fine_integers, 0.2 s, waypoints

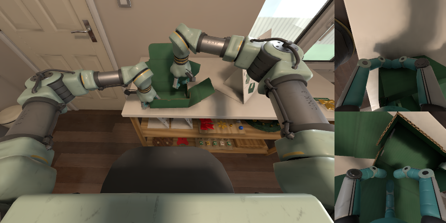R 597 -68 105, 21 -6 -97, -1 100 -7, 18, tips 0 -18 133, 15 8 132, -15 8 132. L 532 102 20, 27 1 -96, 82 52 24, 5, tips 0 10 132, 4 1 133, -14 -9 132. Base. Head 0 52. Camera 102 1 490, 62 0 -79, 0 -100 0
59655,-6787,10546,-232,29247,-978,1840,0,-1772,13324,1478,815,13203,-1493,812,13172,53155,10165,2010,14176,25250,2095,467,0,988,13202,424,102,13270,-1431,-872,13170,0,0,0,-11,9005

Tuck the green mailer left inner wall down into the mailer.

59096,-1470,11825,-156,29812,3740,1955,0,-1782,13253,1544,863,13243,-1580,860,13214,53193,10126,1975,14193,25244,2068,0,0,-12,12602,-1376,802,11970,-331,-172,12370,-25,-3,1,-1,9002
